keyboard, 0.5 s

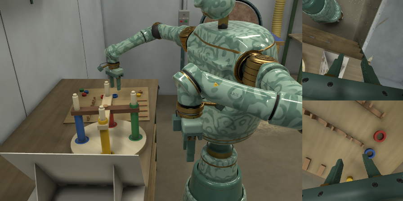R -224 663 1512, 0 100 -1, -71 1 70, 49. L 94 475 627, 1 100 -1, 5 -1 -100, 44. Base. Camera 769, -1 45 89, 100 2 0

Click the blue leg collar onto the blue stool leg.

R> a16 f28 w52 q2
